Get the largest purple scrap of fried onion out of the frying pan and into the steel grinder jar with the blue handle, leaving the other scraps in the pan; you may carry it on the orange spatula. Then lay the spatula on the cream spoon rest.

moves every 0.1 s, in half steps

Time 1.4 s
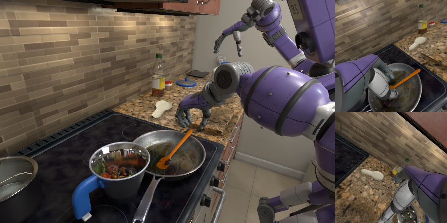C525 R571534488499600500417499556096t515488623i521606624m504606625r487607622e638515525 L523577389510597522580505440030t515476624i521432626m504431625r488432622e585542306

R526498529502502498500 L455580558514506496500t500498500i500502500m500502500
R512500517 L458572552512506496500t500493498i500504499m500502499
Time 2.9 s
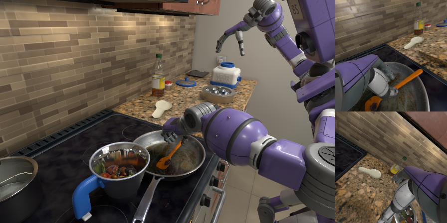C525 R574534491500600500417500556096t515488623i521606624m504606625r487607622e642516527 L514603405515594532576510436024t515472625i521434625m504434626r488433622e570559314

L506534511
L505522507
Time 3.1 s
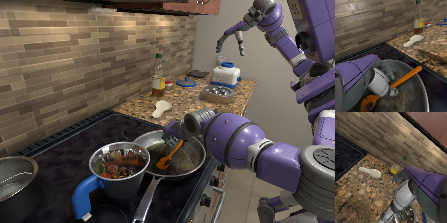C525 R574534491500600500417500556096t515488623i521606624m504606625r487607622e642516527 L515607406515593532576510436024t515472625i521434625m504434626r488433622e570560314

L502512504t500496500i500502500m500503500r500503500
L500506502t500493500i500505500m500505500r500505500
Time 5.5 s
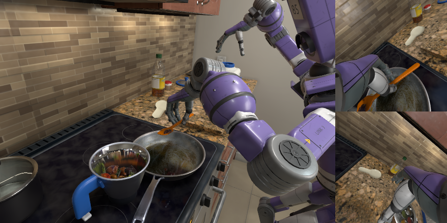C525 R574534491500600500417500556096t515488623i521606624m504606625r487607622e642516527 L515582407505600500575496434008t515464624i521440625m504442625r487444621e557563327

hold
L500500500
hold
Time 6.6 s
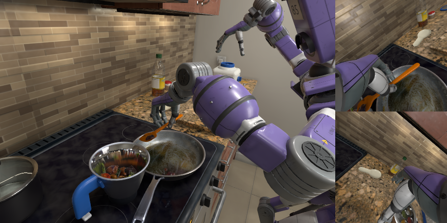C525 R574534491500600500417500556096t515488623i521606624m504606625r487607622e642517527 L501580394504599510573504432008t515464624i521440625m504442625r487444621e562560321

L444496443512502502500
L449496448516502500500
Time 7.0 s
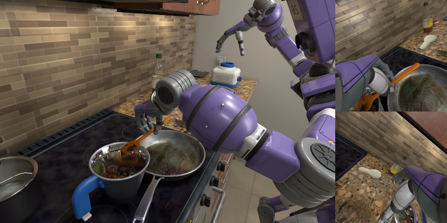C525 R574534491500600500417500556096t515488623i521606624m504606625r487607622e642517527 L491579383505597523573513432008t515464624i521440625m504442625r487444621e564560319

L476502471525500491500
L483502478527498488500
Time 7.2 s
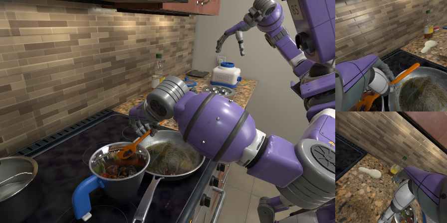C525 R574534491500600500417500556096t515488623i521606624m504606625r487607622e642517527 L489579381509594533573516434008t515464624i521440625m504442625r487444621e565560318

L485498480526498486500
L488494481526498486500
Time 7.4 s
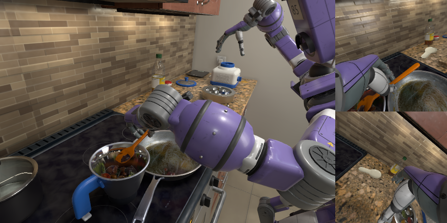C525 R574534491500600500417500556096t515488623i521606624m504606625r487607622e642517527 L488579379512591540574518436008t515464624i521440625m504442625r487444621e565561318

L490490485526498486500
L492488487525496487500
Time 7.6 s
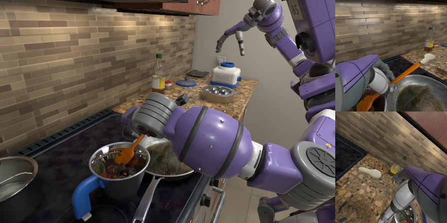C525 R574534491500600500417500556096t515488623i521606624m504606625r487607622e642517527 L486577378517584551576522439008t515464624i521440625m504442625r487444621e564562319

L493488489521498489500t499493498
L495490493515498492500
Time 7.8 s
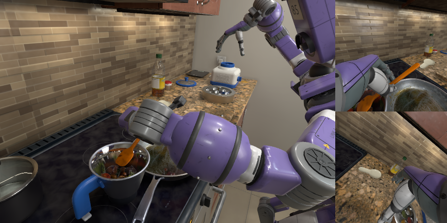C525 R574534491500600500417500556096t515488623i521606624m504606625r487607622e642517527 L486576377520579557577523441008t515464624i521440625m504442625r487444621e564563320

L498492496509498495500
L500496498504500498500
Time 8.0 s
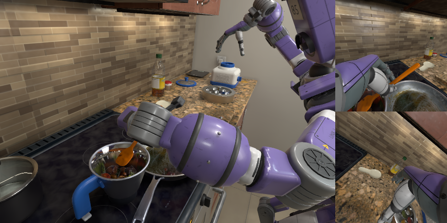C525 R574534491500600500417500556096t515488623i521606624m504606625r487607622e642517527 L486575376521577560578524442009t515464624i521440625m504442625r487444621e563563320

hold
hold
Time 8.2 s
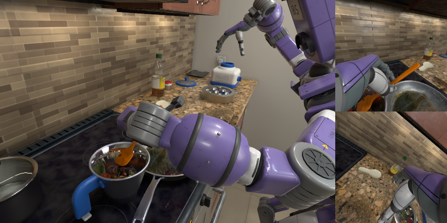C525 R574534491500600500417500556096t515488623i521606624m504606625r487607622e642517527 L486575376521577560578524442009t515464624i521440625m504442625r487444621e563563320

L505492505496500502500
L512484513493500505500
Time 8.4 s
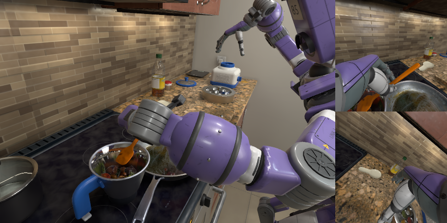C525 R574534491500600500417500556096t515488623i521606624m504606625r487607622e642517527 L486574377520579558578524442009t515464624i521440625m504442625r487444621e563563320

L518474528487500508500
L522470544483498510500
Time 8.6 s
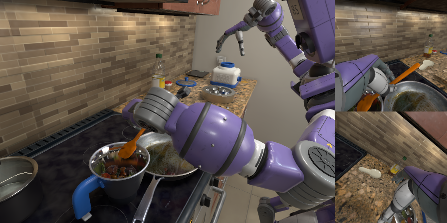C525 R574534491500600500417500556096t515488623i521606624m504606625r487607622e642517527 L488571381517582554577523440009t515464624i521440625m504442625r487444621e564561319

L524474559483496510500
L522486576483494510500e493488505
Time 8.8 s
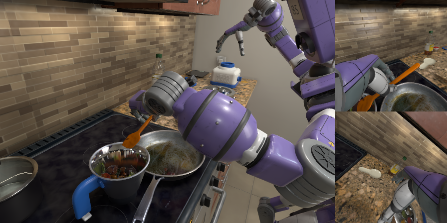C525 R574534491500600500417500556096t515488623i521606624m504606625r487607622e642517527 L491569388513586548577522440009t515464624i521440625m504442625r487444621e564560319

L515502587485490510500e486502514
L508514596489488509500e473514528
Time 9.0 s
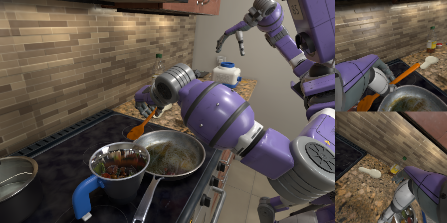C525 R574534491500600500417500556096t515488623i521606624m504606625r487607622e642517527 L492570397508589544579521443009t515464624i521440625m504442625r487444621e563560320

L507524600491488507500e468522536
L505524600491488507500e463520545
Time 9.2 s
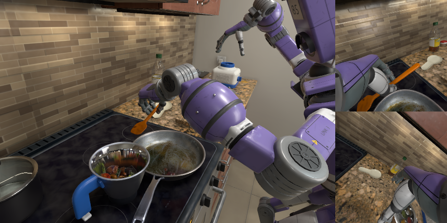C525 R574534491500600500417500556096t515488623i521606624m504606625r487607622e642516527 L492572408504591541581521445009t515464624i521440625m504442625r487444621e559562324

L505524600491488509500e461522554
L507524600491488509500e459520560
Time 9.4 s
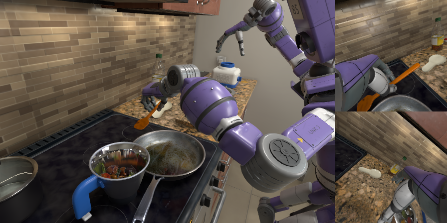C525 R574534491500600500417500556096t515488623i521606624m504606625r487607622e642516527 L493575419499593538583522448009t515464624i521440625m504442625r487444621e555565330

L507524600491488507500
L505524598491488507500
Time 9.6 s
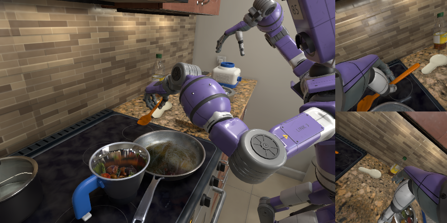C525 R574534491500600500417500556096t515488623i521606624m504606625r487607622e642517527 L493578430495594534584522451009t515464624i521440625m504442625r487444621e550567338

L505526600493490507500
L507526600493492507500
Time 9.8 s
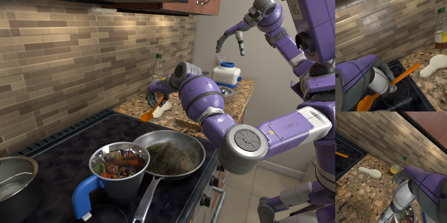C525 R574534491500600500417500556096t515488623i521606624m504606625r487607622e642516527 L494581441492595531586523454009t515464624i521440625m504442625r487444621e546569347

L507526600495492505500
L505526600495492505500
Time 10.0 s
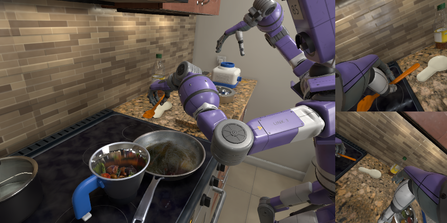C525 R574534491500600500417500556096t515488623i521606624m504606625r487607622e642516527 L494583449490595530586523455009t515464624i521440625m504442625r487444621e543571357

L505526600495494505500e484506593
L505526600497496504500e490502594
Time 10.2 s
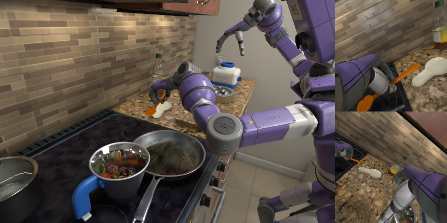C525 R574534491500600500417500556096t515488623i521606624m504606625r487607622e642517527 L495586463487596527587524457009t515464624i521440625m504442625r487444621e541572368

L505526598497494504500e498504593
L505526600497494504500
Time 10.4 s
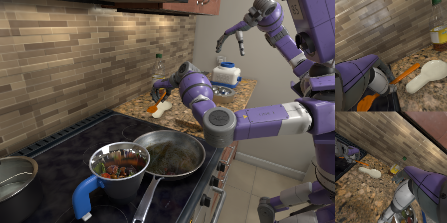C525 R574534491500600500417500556096t515488623i521606624m504606625r487607622e642516527 L495589474486596525588524459009t515464624i521440625m504442625r487444621e541572378

L505526598497494504500
L505526598497496504500
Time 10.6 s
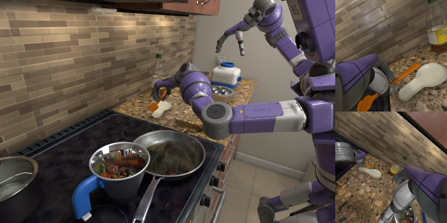C525 R574534491500600500417500556096t515488623i521606624m504606625r487607622e642517527 L495591482484596524588525460009t515464624i521440625m504442625r487444621e542572389

L505528600495496505500
L502526595497494504500
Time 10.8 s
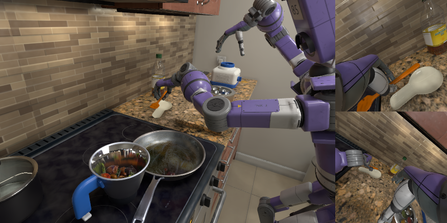C525 R574534491500600500417500556096t515488623i521606624m504606625r487607622e642517527 L496595495482596521589525461009t515464624i521440625m504442625r487444621e544572400

L503524586497494504500
L503520572e535478580
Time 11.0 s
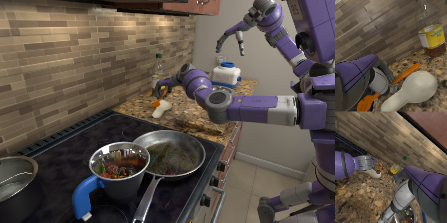C525 R574534491500600500417500556096t515488623i521606624m504606625r487607622e642517527 L496597504481596520589526462009t515464624i521440625m504442625r487444621e549570411

L503516552498498502500e530478559
L500508534e521482540
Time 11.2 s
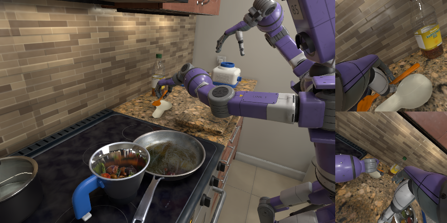C525 R574534491500600500417500556096t515488623i521606624m504606625r487607622e642516527 L497598508480596519589526463009t515464624i521440625m504442625r487444621e552568418

L498506516
hold
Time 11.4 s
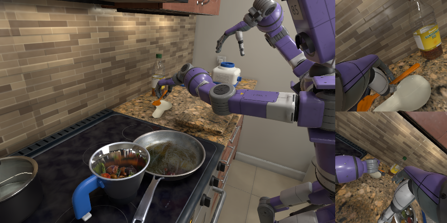C525 R574534491500600500417500556096t515488623i521606624m504606625r487607622e642517527 L496599511480596519589526463009t515464624i521440625m504442625r487444621e554567421

hold
L500500498
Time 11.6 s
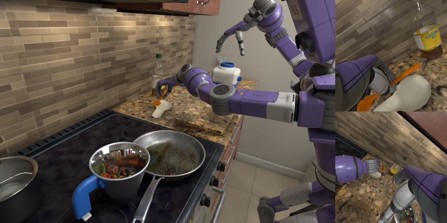C525 R574534491500600500417500556096t515488623i521606624m504606625r487607622e642517527 L496599511480596519589526463009t515464624i521440625m504442625r487444621e554567421

hold
L500510500500498500500
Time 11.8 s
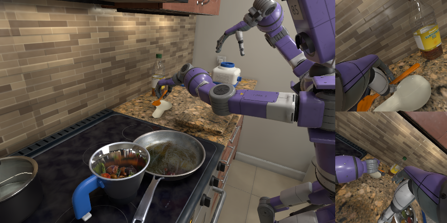C525 R574534491500600500417500556096t515488623i521606624m504606625r487607622e642517527 L496599510480596519589526463009t515464624i521440625m504442625r487444621e553567421

L500520498
L500536498
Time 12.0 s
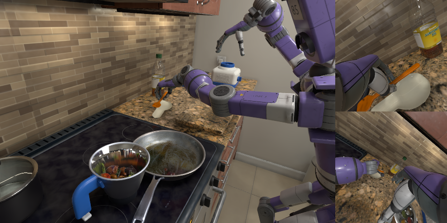C525 R574534491500600500417500556096t515488623i521606624m504606625r487607622e642517527 L496602510480596519589526463009t515464624i521440625m504442625r487444621e554568421

L500546498
L502548498
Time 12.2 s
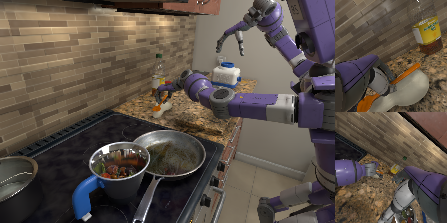C525 R574534491500600500417500556096t515488623i521606624m504606625r487607622e642517527 L496606510480596519589526463009t515464624i521440625m504442625r487444621e554570421

L502542498e502512500
L500532498e500504502
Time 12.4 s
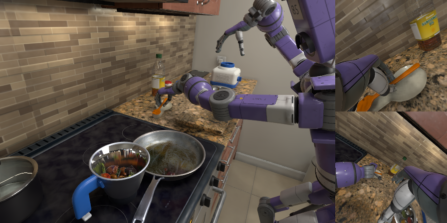C525 R574534491500600500417500556096t515488623i521606624m504606625r487607622e642516527 L497611510480596519589526463009t515464624i521440625m504442625r487444621e555572420

L500522500e498498502
L500516500500498498500e500498502
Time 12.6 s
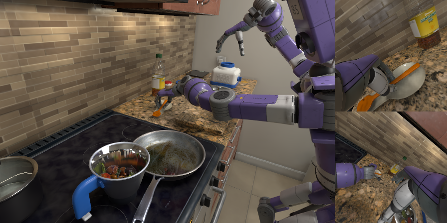C525 R574534491500600500417500556096t515488623i521606624m504606625r487607622e642517527 L497614510480596519589526464009t515464624i521440625m504442625r487444621e555572420

L498508500e502496502
hold
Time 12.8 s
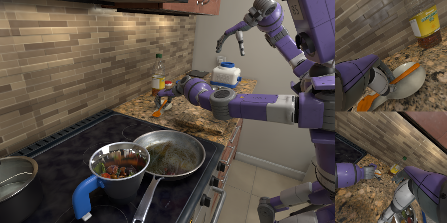C525 R574534491500600500417500556096t515488623i521606624m504606625r487607622e642517527 L497614510480596519590526464008t515464624i521440625m504442625r487444621e555572421

hold
hold
L500508500498502500500t500496499i500502500
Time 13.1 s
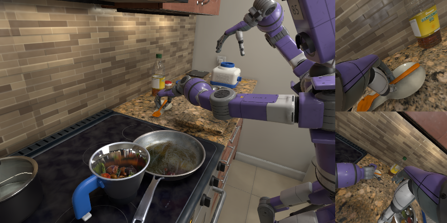C525 R574534491500600500417500556096t515488623i521606624m504606625r487607622e642517527 L497614510480596519590526464008t515464624i521440625m504442625r487444621e555571421

L500510500t501500500i500501500m500501500r500501500
Lt500501500i500499500m500499500r500499500
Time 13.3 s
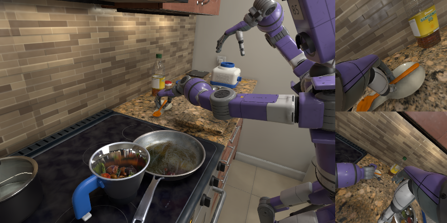C525 R574534491500600500417500556096t515488623i521606624m504606625r487607622e642517527 L497614510480596518589526463009t515463624i521439625m504441625r487444621e555571421

Lt500503500i500499499m500498500r500498500
L500504500t500504500i500498499m500497499r500497500
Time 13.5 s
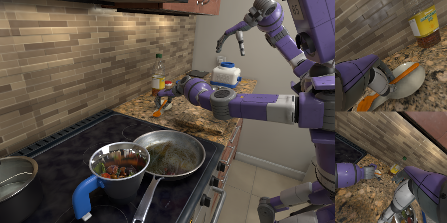C525 R574534491500600500417500556096t515488623i521606624m504606625r487607622e642517527 L497614510480596518589526463010t515464624i521438625m504440625r487443622e555571421

L500494500t500505501i500498500m500497500r500497500
L502474498t500509501i500495500m500495500r500492500
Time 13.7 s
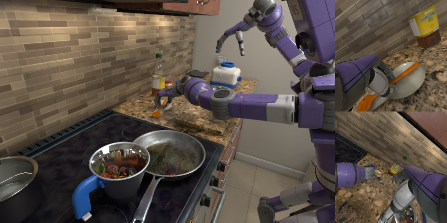C525 R574534491500600500417500556096t515488623i521606624m504606625r487607622e642517527 L497614510480596518590525463014t515466624i521437624m504438624r487441622e555571421

L505456493t500507501i500496501m500496501
L512442486t500504500i500498500
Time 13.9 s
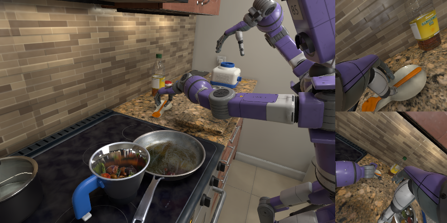C525 R574534491500600500417500556096t515488623i521606624m504606625r487607622e642517527 L497609509480596518589526463022t515471624i521434625m504435625r487436622e553570419

L519436477i500501501
L525430473e473472461
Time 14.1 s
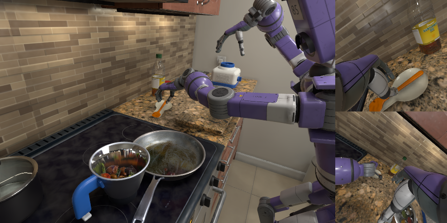C525 R574534491500600500417500556096t515488623i521606624m504606625r487607622e642517527 L499602507480596518589526463023t515472624i521434625m504435625r487434622e550568416

L526428470e475468463
L526430470e480470468
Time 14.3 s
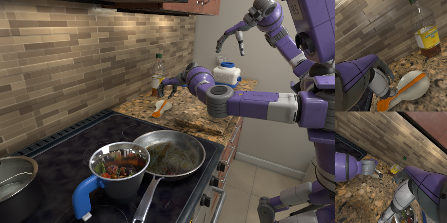C525 R574534491500600500417500556096t515488623i521606624m504606625r487607622e642517527 L502594504479596518589526463023t515472624i521434626m504435625r487434622e548564411

L525436473e485474474
L518452480e490478483
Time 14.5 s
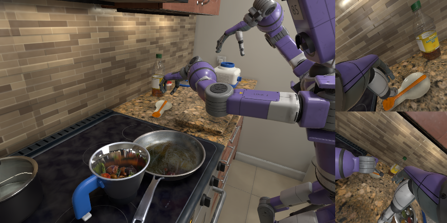C525 R574534491500600500417500556096t515488623i521606624m504606625r487607622e642517527 L505587501480596518589526463023t515472624i521435626m504435625r487434622e546562408

L512468486
L505486493
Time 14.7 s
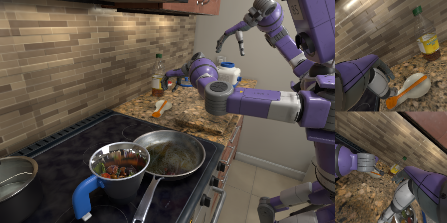C525 R574534491500600500417500556096t515488623i521606624m504606625r487607622e642517527 L506584499480596518589526463023t515472624i521435626m504435625r487434622e545560407

hold
L500500500
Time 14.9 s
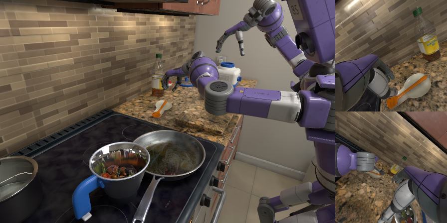C525 R574534491500600500417500556096t515488623i521606624m504606625r487607622e642517527 L506583499480596518589526463023t515472624i521435626m504435625r487434622e545560407

hold
hold
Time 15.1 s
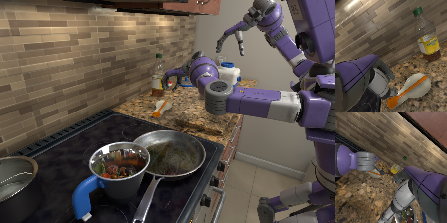C525 R574534491500600500417500556096t515488623i521606624m504606625r487607622e642517527 L506583499480596518589525463023t515472624i521435626m504435625r487434622e545560407

hold
hold
